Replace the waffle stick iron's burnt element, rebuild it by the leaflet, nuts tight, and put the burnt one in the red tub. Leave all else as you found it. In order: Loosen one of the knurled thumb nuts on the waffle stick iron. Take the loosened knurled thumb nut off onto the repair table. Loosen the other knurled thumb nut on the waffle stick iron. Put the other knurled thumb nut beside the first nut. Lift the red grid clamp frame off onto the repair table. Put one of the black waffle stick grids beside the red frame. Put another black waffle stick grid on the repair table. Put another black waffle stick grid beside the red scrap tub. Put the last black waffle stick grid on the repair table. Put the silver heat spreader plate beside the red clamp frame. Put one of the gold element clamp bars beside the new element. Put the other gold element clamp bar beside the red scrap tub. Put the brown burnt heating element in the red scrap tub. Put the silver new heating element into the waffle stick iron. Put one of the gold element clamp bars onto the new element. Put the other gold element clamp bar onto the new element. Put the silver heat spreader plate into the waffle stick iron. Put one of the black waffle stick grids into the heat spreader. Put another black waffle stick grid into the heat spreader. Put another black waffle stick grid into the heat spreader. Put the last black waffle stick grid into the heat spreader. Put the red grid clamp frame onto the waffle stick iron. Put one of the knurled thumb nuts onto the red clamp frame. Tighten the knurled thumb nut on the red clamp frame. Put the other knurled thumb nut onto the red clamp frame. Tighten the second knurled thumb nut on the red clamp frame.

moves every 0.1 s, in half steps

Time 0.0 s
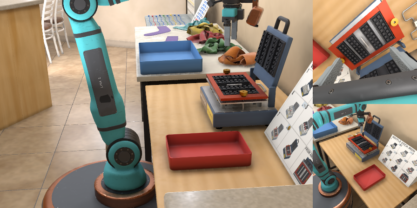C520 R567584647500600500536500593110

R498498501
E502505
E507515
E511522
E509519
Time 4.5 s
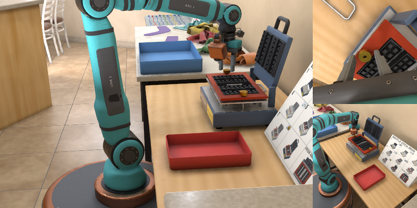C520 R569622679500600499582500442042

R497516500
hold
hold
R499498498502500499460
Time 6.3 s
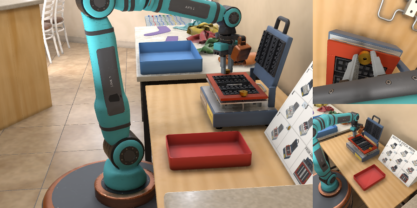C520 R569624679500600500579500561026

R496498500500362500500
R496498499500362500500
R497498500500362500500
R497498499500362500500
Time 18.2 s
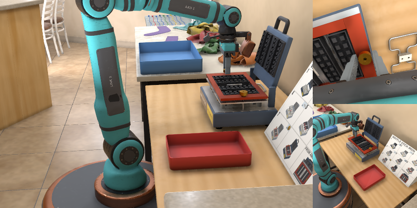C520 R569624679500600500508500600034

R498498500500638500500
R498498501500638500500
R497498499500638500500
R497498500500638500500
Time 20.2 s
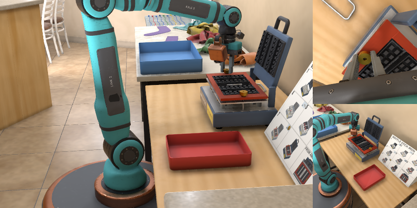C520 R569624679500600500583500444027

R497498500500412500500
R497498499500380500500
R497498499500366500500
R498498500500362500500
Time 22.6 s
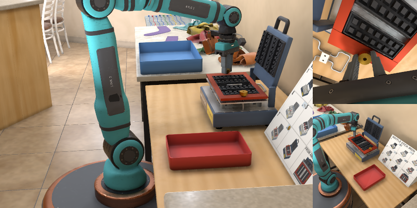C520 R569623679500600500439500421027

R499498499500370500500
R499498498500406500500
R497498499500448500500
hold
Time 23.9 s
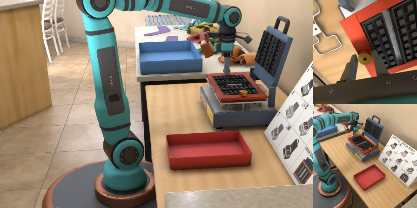C520 R569623679500600500483500401034

R498498498500606500500
R498498499500628500500
R499498498500636500500
R497498500500638500500
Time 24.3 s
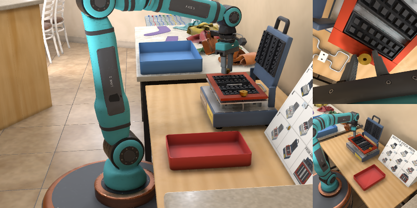C520 R569623679500600500427500432034

R497498500501640499500
R497498501501640498500
R498498499501640498500
R498498500500638500500
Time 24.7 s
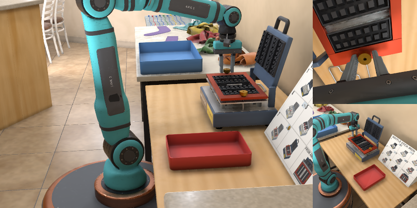C520 R569623679500600500400500505034

R498498498500638500500
R498496499500638500500
R497496499500640500500
R497496500502640499500
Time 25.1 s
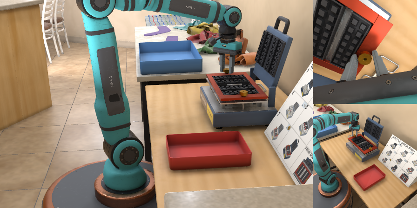C520 R569623679499600500434500575034

R497498500501638499500
R498498499498638499500
R498498499498638499500
R498498500500638500500
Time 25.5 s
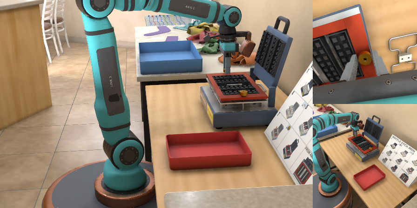C520 R569623679500600500507500600034

R498498500500638500500
R498498499500638500500
R497498499500640500500
R497498500500640500500
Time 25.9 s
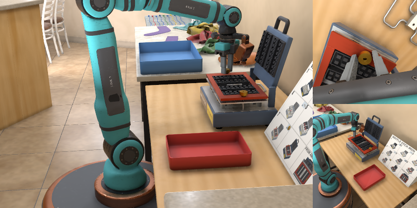C520 R569623679500600500576500565034

R497498500500640500500
R498498499500638500500
R498498499500638500500
R498496500500638500500
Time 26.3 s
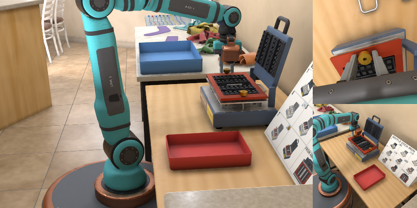C520 R569623679500600500600500490034

R498496500500616500500
R498498501500572500500
R499498498500532500500
hold
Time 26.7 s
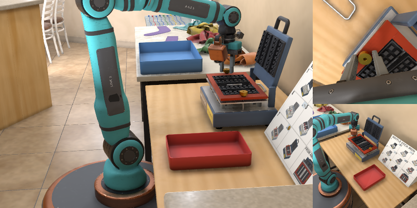C520 R569623679501600500582500443034

hold
R497498500
R497498500500500500466
hold
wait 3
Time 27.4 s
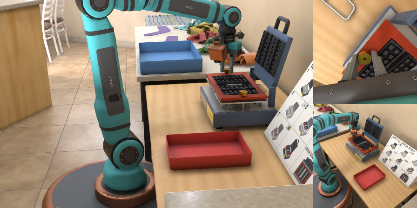C520 R569623679500600500582500442027

hold
R498498501500492500500
R498498501500456500500
R497498500500412500500
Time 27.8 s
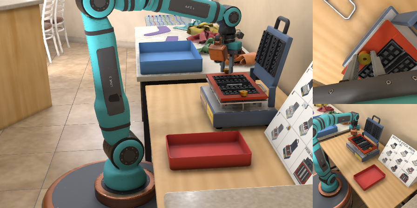C520 R569623679500600500585500447027

R497498499500380500500
R498498501500366500500
R498498500500362500500
R498498500500362500500
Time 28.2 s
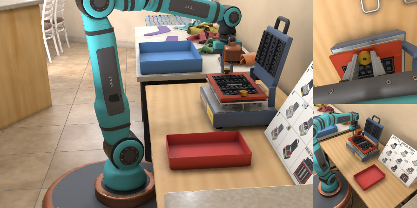C520 R569623679500600500599500516027

R498498500500360500500
R498498499500362500500
R497498501500360500500
R497498500500362500500
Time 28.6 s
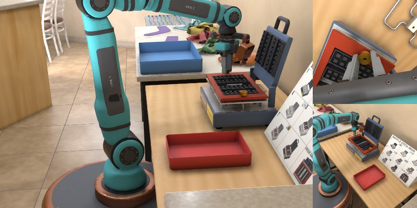C520 R569623679500600500558500582027

R497498500500362500500
R497498499500362500500
R498498498500360500500
R498498500500360500500
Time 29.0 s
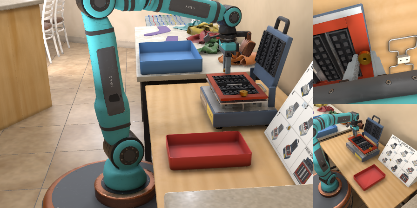C520 R569623679500600500482500598027

R498498500500360500500
R498498499500362500500
R498498499500362500500
R497498500500362500500
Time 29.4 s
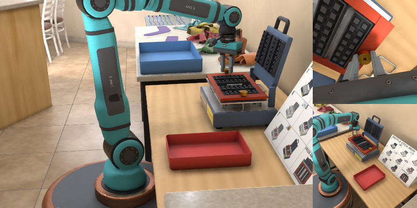C520 R569623679500600500417500556027

R497498499500360500500
R497498499500360500500
R498498498500362500500
R498498498500362500500
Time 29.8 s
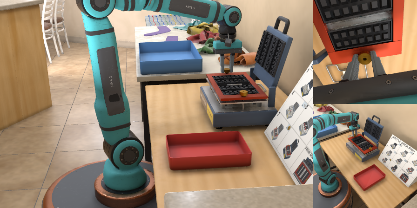C520 R569623679500600500402500479027

R498498500500362500500
R498498499500360500500
R498498499500360500500
R499498499500368500500
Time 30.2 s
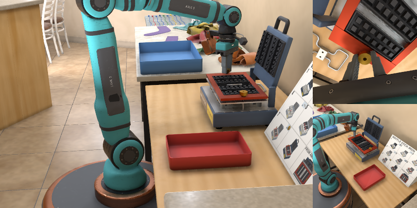C520 R569623679500600500447500415027

R499498498500406500500
R497498499500448500500
hold
hold
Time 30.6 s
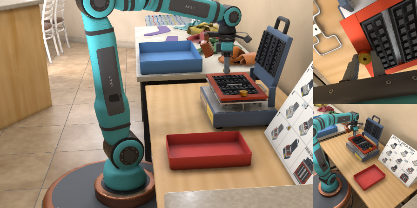C520 R569623679500600500486500401027

hold
hold
R498498500500500500510
R498498500500500500507
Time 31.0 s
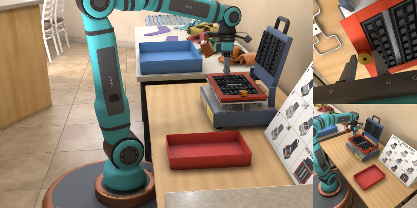C520 R569623679500600500486500401035

hold
hold
R498496498502524500500
R498498498502566500500
R498498498500608500500
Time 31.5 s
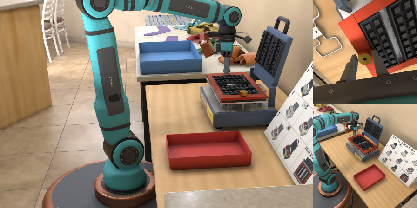C520 R569623679500600500474500403034

R498498499500630500500
R498498501500638500500
R497496500500638500500
R499498499500638500500
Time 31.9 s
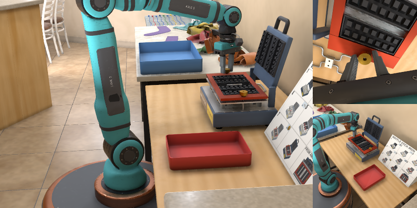C520 R569623679500600500415500448034

R498498499500638500500
R498498499501638498500
R498498500500640498500
R498496500500640498500
